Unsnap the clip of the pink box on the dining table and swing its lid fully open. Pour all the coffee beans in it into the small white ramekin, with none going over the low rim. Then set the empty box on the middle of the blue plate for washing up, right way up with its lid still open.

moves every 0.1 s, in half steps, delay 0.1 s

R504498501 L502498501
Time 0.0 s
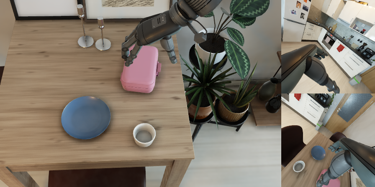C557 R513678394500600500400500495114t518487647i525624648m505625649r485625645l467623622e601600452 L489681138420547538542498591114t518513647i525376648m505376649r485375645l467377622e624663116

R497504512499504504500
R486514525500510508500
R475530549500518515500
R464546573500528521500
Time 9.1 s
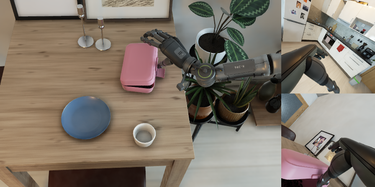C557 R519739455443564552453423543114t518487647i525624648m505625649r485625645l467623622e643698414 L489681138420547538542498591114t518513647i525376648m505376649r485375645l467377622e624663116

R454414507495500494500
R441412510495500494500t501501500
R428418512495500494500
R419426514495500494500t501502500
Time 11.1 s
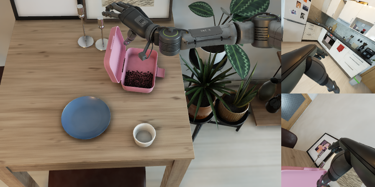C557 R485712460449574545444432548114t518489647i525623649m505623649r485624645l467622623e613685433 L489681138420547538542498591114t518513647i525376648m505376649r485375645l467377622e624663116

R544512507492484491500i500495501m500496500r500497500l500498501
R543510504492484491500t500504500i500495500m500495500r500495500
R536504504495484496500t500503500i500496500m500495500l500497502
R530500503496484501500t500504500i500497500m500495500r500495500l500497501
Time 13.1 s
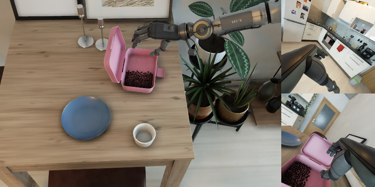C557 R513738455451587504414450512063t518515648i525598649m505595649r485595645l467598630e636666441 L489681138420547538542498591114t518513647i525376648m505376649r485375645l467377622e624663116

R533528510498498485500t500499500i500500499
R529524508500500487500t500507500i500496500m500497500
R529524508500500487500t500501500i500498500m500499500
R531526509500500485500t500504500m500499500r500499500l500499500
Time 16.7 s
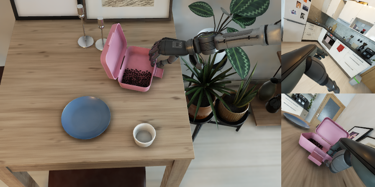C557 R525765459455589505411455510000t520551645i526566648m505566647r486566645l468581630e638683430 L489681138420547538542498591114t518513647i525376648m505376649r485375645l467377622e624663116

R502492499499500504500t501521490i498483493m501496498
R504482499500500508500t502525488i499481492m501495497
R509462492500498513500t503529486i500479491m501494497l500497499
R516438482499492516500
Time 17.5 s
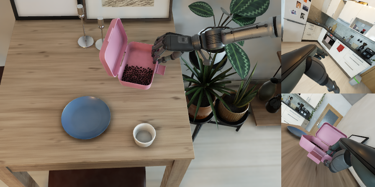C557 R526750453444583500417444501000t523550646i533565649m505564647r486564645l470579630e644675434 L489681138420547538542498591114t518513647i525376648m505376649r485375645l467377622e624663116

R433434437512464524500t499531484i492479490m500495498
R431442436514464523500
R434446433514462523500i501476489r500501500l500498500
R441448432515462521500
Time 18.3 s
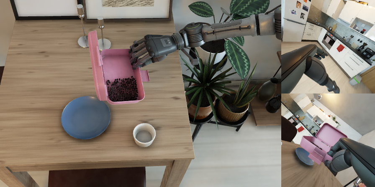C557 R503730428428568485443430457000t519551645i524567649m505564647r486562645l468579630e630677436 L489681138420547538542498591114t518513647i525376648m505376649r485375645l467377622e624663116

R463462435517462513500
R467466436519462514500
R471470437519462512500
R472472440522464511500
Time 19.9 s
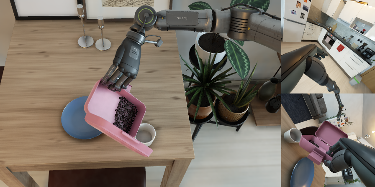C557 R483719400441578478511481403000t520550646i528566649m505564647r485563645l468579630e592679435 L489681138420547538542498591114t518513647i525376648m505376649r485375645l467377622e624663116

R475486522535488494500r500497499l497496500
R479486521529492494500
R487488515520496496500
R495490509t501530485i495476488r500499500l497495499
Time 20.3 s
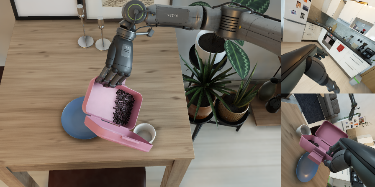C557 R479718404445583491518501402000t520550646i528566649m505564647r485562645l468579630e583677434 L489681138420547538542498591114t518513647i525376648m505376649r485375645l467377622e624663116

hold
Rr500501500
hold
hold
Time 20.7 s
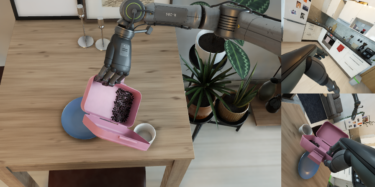C557 R478717405446584494519505402000t520550646i527566649m505564647r485563645l468577630e581676434 L489681138420547538542498591114t518513647i525376648m505376649r485375645l467377622e624663116

R502498499496500499500i496475488r500497498l498496500
hold
Rt501529485i496475487r501496498
hold
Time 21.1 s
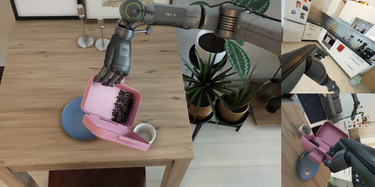C557 R478718405446584493519504402000t520550646i527566649m505564647r485562644l468577630e581677434 L489681138420547538542498591114t518513647i525376648m505376649r485375645l467377622e624663116

R502496501
hold
hold
hold
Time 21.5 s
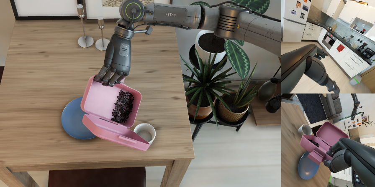C557 R478718405446584493519504402000t520550646i527566649m505564647r486562644l468577630e581677434 L489681138420547538542498591114t518513647i525376648m505376649r485375645l467377622e624663116

hold
hold
Ri496474487r500498499l498495499
hold
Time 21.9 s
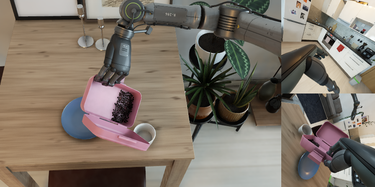C557 R478718405446584493519504402000t520550646i527566649m505564647r486562644l468577630e581677434 L489681138420547538542498591114t518513647i525376648m505376649r485375645l467377622e624663116

hold
hold
hold
hold
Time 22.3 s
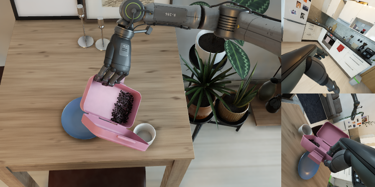C557 R478718405446584493519504402000t520550646i526566649m505563647r486561644l468576630e581677434 L489681138420547538542498591114t518513647i525376648m505376649r485375645l467377622e624663116

hold
R504492495504494501500t500529486i497473486m501494497r500499500
R503488488508488500500
R506482481516482501500
R508478473520478502500
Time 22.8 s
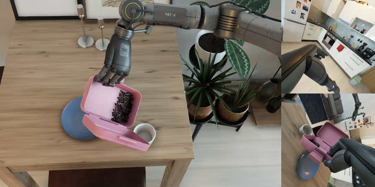C557 R478717404446584494522507403000t519550646i525566649m506564647r485561644l467576630e580677434 L489681138420547538542498591114t518513647i525376648m505376649r485375645l467377622e624663116

R516476461520476510500r500501500l499497500
R524476455516478517500
R531478453510480522500
R534480456508482523500m500495497r500496498l500495499
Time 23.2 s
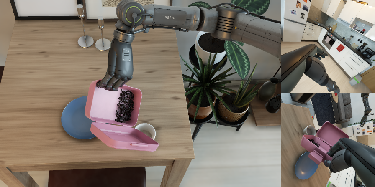C557 R480713398442581497534520408000t519550646i525566649m506564647r485562644l467576631e579677433 L489681138420547538542498591114t518513647i525376648m505376649r485375645l467377622e624663116

R531484459506484523500
R527486464506484523500
R525488472506486523500
R521488477504488522500
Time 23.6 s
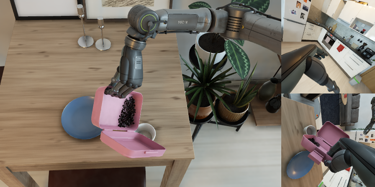C557 R485710390431573495539531413000t519550646i525566649m506564647r485561644l467575630e586678435 L489681138420547538542498591114t518513647i525376648m505376649r485375645l467377622e625663116

R522492483502490521500
R522492488500490521500
R522494490498490520500m500494497r501498500l500497500
R522496490498490520500
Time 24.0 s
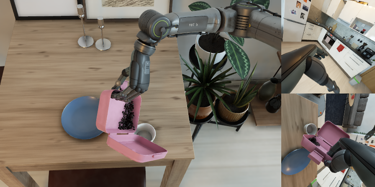C557 R488709387422563492540539417000t519550646i525566649m506564647r485561644l467575630e593677437 L489681138420547538542498591114t518513647i525376648m505376649r485375645l467377622e624663116

R519496491499492518500
R516496494498494514500r500500499
hold
hold
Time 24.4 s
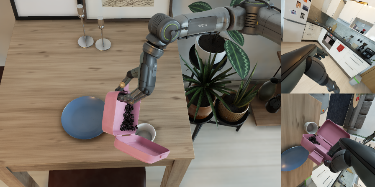C557 R490708385416553488540544419000t519550646i525565649m505564647r486562645l468576631e600675439 L489681138420547538542498591114t518513647i525376648m505376649r485375645l467377622e624663116

R502498499r500497499l499496499
hold
hold
R504496501500500500500
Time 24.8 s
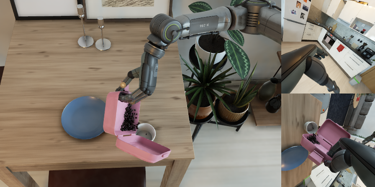C557 R491708385416552487540544419000t519550646i525565648m505563647r485561644l467575630e601675439 L489681138420547538542498591114t518513647i525376648m505376649r485375645l467377622e624663116

Rt500529486i498473486r500499500
hold
R505498497499498502500
R509498497498494506500r501500500
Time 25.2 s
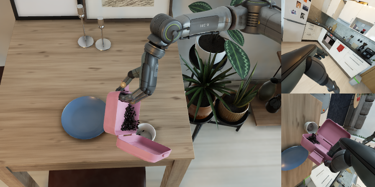C557 R491708385416552487540544420000t519550646i525565648m505563647r485562644l467575630e601675439 L489681138420547538542498591114t518513647i525376648m505376649r485375645l467377622e624663116

R516498494497492510500
R521496494499490512500
R523496492499490512500r500498499
R521496494499490512500
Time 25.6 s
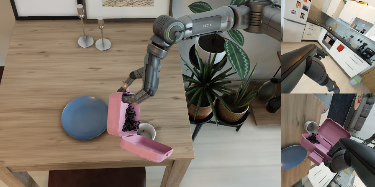C557 R493708384414548484541546421000t519550646i525565648m505563647r486562645l467575630e604674440 L489681138420547538542498591114t518513647i525376648m505376649r485375645l467377622e624663116

R517498492499490512500
R514498494499492512500
R514496494499494512500
R514496494498494514500
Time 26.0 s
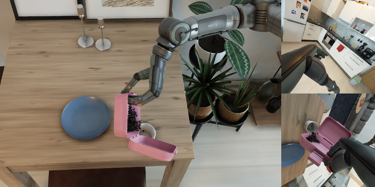C557 R495707382412541478542549424000t519550646i525565648m505563647r486562644l467575630e608673441 L489681138420547538542498591114t518513647i525376648m505376649r485375645l467377622e624663116

R514496494498494514500
R514498494498494514500
R516498494499494512500
R514500496499494512500
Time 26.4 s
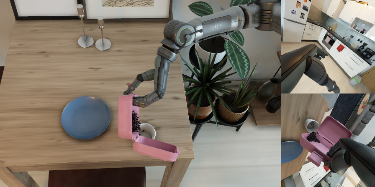C557 R497707381409534475540552425000t519549646i525564648m505563647r486562644l467575630e612672441 L489681138420547538542498591114t518513647i525376648m505376649r485375645l467377622e624663116

R513500498497496510500
R509500497498496508500
R507498498
hold
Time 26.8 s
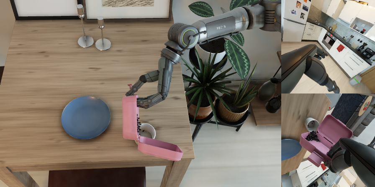C557 R499707380408528472539554426000t519549646i525564648m505563647r486562645l467575630e616672441 L489681138420547538542498591114t518513647i525376648m505376649r485375645l467377622e624663116

hold
hold
hold
R504498499498500501500
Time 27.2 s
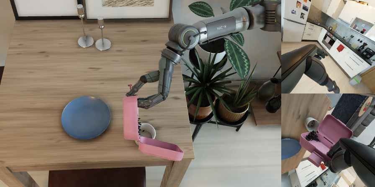C557 R499707380408527472539555426000t519549646i525564648m505563647r486562645l467575630e616672441 L489681138420547538542498591114t518513647i525376648m505376649r485375645l467377622e624663116

R506498500496500505500
R511500499496500507500
R513500500495502509500
R513500500495502511500
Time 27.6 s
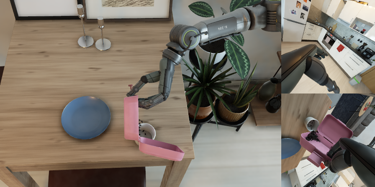C557 R500707380407524471538555425000t519549646i525564648m505563647r486562645l467575630e618672441 L489681138420547538542498591114t518513647i525376648m505376649r485375645l467377622e624663116

R513500500495502511500
R513498500495500511500
R513496500495500509500
R513496500495498509500
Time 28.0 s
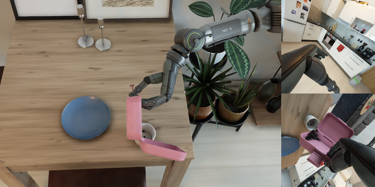C557 R502707380406517472533555423000t519549646i525564648m505563647r485562645l467575630e622673440 L489681138420547538542498591114t518513647i525376648m505376649r485375645l467377622e624663116

R511496499497498510500
R511496499497498510500
R510496501497498510500
R511494499495498509500
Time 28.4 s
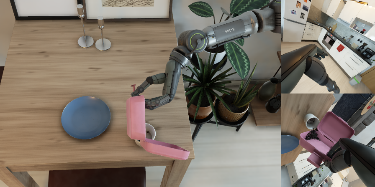C557 R503706380405511470531556423000t518549646i525564648m505563647r485562645l467575630e625673440 L489681138420547538542498591114t518513647i525376648m505376649r485375645l467377622e624663116

R511494499495498509500
R511496499495498509500
R510496501497498510500
R510496501497498510500
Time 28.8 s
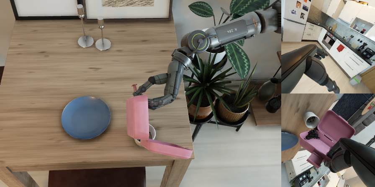C557 R505705380405505469529556422000t518549646i525564648m505563647r485562645l468575630e627673439 L489681138420547538542498591114t518513647i525376648m505376649r485375645l467377622e624663116

R508496500497498510500t502531485r500499500l498498500
R508496500496498507500
R510498501496498507500
R510496501496498507500
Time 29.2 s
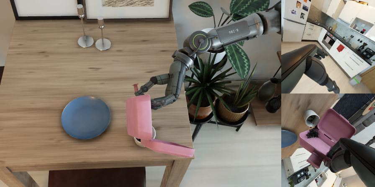C557 R506705380405500468526556422000t518549646i525563648m505563647r485563645l467575630e630674438 L489681138420547538542498591114t518513647i525376648m505376649r485375645l467377622e624663116

Rr500499499l498496499
R504496499499498504500
hold
Rr500498499
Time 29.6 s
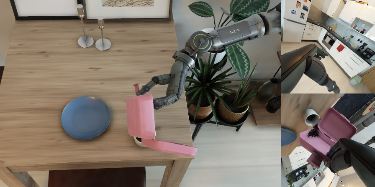C557 R507705380406496467525556421000t518549646i525563648m505563647r485563645l467574630e631674438 L489681138420547538542498591114t518513647i525376648m505376649r485375645l467377622e624663116

hold
hold
hold
hold
